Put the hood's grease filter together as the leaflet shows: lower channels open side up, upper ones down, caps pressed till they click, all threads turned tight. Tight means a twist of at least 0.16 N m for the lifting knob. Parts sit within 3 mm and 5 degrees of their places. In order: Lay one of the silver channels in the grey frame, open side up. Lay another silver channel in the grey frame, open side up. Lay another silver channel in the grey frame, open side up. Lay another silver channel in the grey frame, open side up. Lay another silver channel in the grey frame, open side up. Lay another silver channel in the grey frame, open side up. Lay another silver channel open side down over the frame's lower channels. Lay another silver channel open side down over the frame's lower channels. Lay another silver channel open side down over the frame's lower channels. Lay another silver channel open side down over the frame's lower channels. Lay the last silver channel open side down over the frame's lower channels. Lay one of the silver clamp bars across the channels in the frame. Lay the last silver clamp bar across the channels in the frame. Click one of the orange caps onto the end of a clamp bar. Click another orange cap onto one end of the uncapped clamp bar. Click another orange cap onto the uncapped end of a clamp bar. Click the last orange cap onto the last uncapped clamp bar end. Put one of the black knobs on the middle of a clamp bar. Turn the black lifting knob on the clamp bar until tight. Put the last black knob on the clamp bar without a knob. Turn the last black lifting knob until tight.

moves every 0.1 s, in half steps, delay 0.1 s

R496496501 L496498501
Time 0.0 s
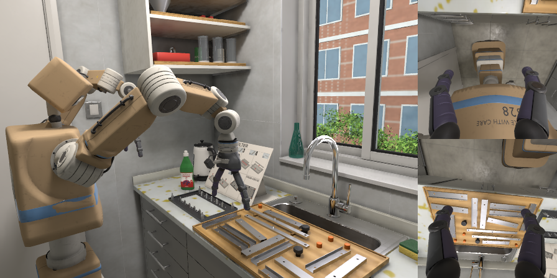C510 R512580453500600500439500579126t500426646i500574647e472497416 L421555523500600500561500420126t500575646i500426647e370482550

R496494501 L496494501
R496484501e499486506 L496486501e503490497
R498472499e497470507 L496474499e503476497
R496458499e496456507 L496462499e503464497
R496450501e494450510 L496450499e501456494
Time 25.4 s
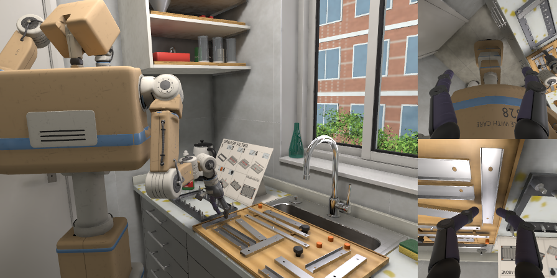C510 R508623519525596516445500583032t500476646i500524646e463566453 L393510545500600500600500500126t500575646i500426647e341438519

hold
Re491494488
R500504500
R502516501500498500500
R501522504
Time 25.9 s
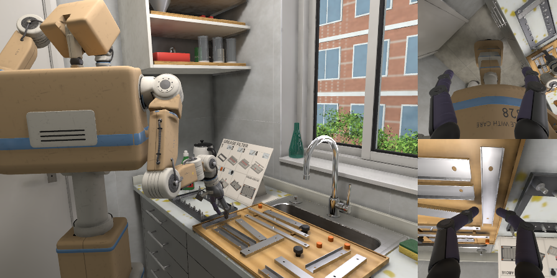C510 R509624520524596516444500583032t500476646i500524646e462565451 L393510545500600500600500500126t500575646i500426647e341438519

R500520500e497500505
R499516496
R499508496
hold
hold
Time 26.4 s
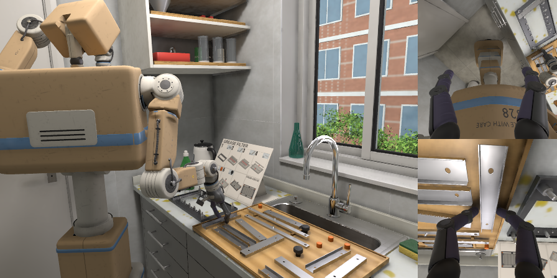C510 R509628520524596516444500583032t500476646i500524646e460566453 L393510545500600500600500500126t500575646i500426647e341438520

Rt500501500i500498500
Rt500504500i500496500
Ri500496500
Rt500504500i500496500
Rt500505498i500491497
Rt500514494i500478491
Rt500522490i500466483
R498486499t500523490i500466483
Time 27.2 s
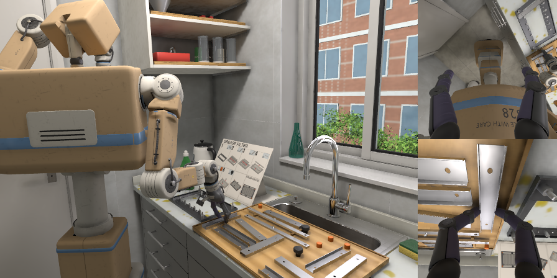C510 R509628520524596516444500583024t500480645i500521646e460566453 L393510546500600500600500500126t500575646i500426647e341438520

R496468501t500523490i500466483
R489456523
R475452551
R462466575
R453480589
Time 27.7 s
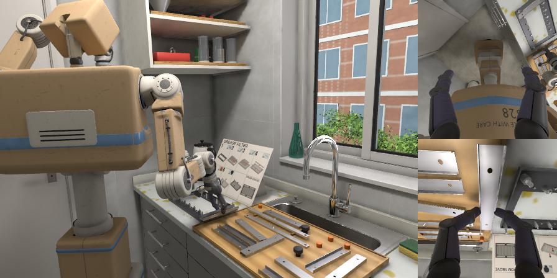C510 R506620527525595516444500583023t500480645i500520646e471565451 L393510545500600500600500500126t500575646i500426647e341438520

R449490596
R448494601
R446494603
R446494603
R448494601
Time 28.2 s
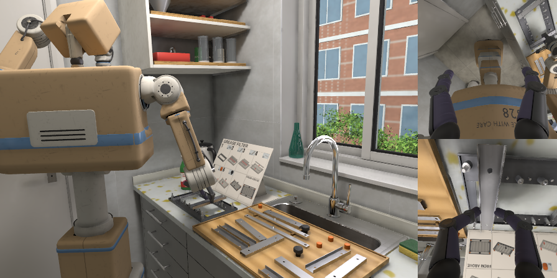C510 R494619552525595516444501583023t500480645i500520646e489567473 L393510546500600500600500500126t500575646i500426647e341438520

R448496601
R449496598
R448494601
R452498592
R456504582
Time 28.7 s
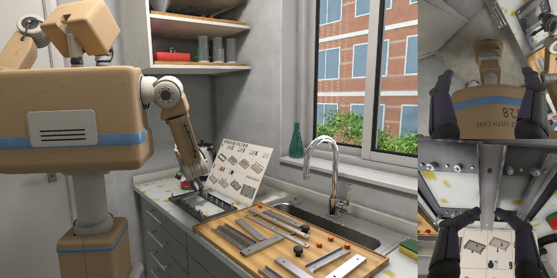C510 R481619578525596516444501583023t500480645i500520646e483566500 L393510546500600500600500500126t500575646i500426647e341438519

R468514557
R481522531
R492518510
R498506500
hold
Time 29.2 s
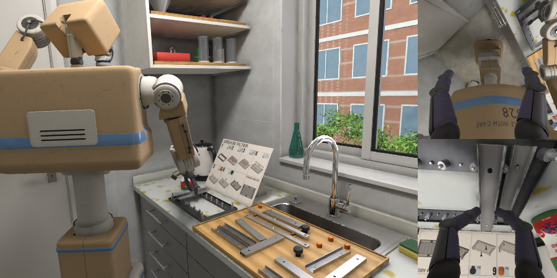C510 R475624589525596516444501583023t500480645i500520646e475562514 L393510546500600500600500500126t500575646i500426647e341438519

hold
hold
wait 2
R499496496
hold
hold
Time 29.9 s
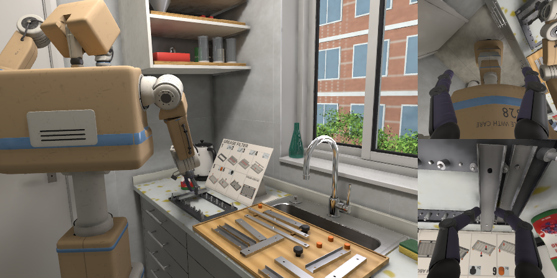C510 R475624589524596516444500583023t500480645i500520646e475562513 L393510546500600500600500500126t500575646i500426647e341438519

hold
R500498498
R500504498499500502500
R500506498497500505500
R498508499497500505500
R498508499
R498508499
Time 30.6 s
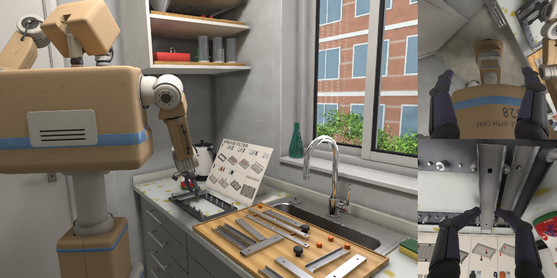C510 R476626589522596515444500583023t500480645i500520646e474562514 L393510546500600500600500500126t500575646i500426647e341438519

R499508496
R497506497
R497508497
R498508499
R500508498
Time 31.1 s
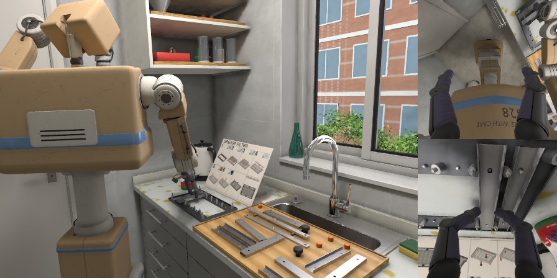C510 R476629589522597514444500583023t500480645i500520646e473562514 L393510546500600500600500500126t500575646i500426647e341438519

R500508498
R499506496
R498502499
R498496499
hold
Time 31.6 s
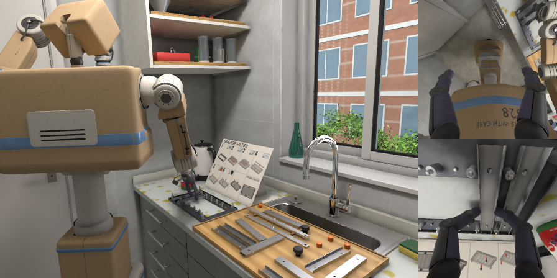C510 R476631589522597515444500583023t500480645i500520646e473562514 L393510545500600500600500500126t500575646i500426647e341438519

hold
hold
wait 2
Rt500516494i500477491
Rt500504499i500494499
Rt500498500i500501500
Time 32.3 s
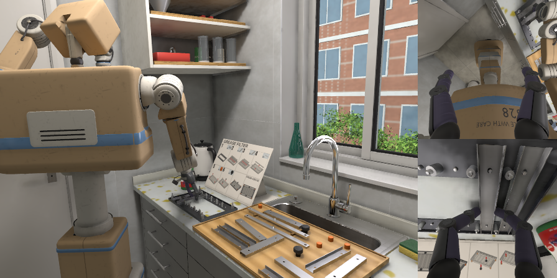C510 R476631589522597515444500583024t500480645i500520646e473562514 L393510546500600500600500500126t500575646i500426647e341438519

Ri500502500
hold
R498498499
R498492499
R498476499
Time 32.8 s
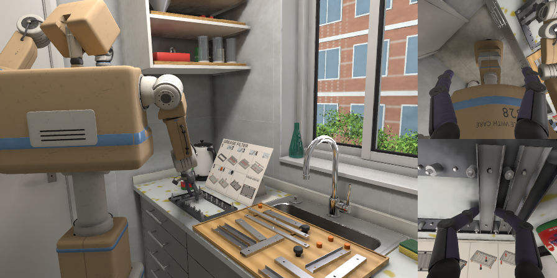C510 R476631589522597515444500583027t500477646i500521645e473562514 L393510546500600500600500500126t500575646i500426647e341438519

R500460492500506500500i500502500
R509448475500518498500i500501500
R518448455500528498500t500499500
R529462432500536498500t500498501i500501501
R536480416500540500500
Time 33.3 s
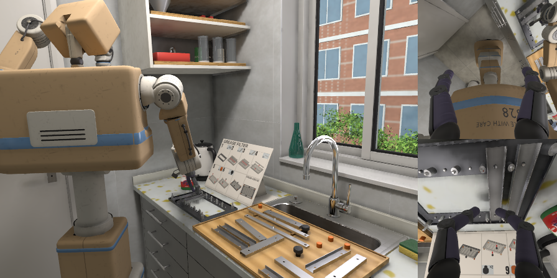C510 R478621583524596512456500590029t500477645i500523646e476563511 L393510546500600500600500500126t500575646i500426647e341438519

R540492408500540500500i500501501
R540498408500540498500
R539498411500540498500
R539498411498540499500
R539498411498540499500
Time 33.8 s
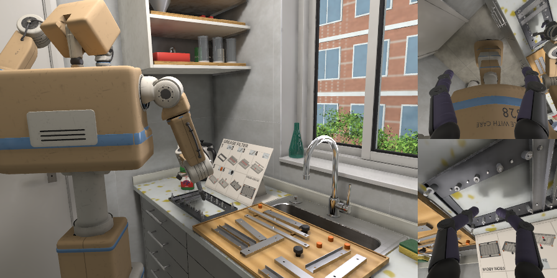C510 R488619561527596504489499599032t500476646i500524647e487566495 L393510546500600500600500500126t500575646i500426647e341438519

R539498411498540499500
R539498413500540498500
R538498415500538498500
R539498413500540498500
R539498411498540499500
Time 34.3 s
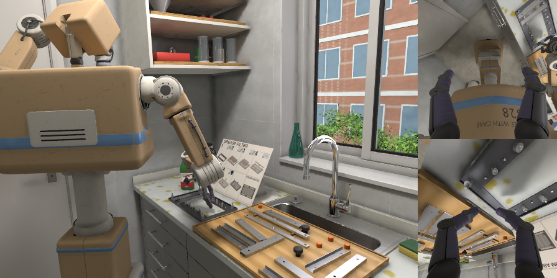C510 R499620539527596495524499597032t500476646i500524647e495565479 L393510546500600500600500500126t500575646i500426647e341438520

R539498411498540499500
R539498413498540499500
R539498413498540499500
R539498413498538499500e503482444
R537498413498538499500
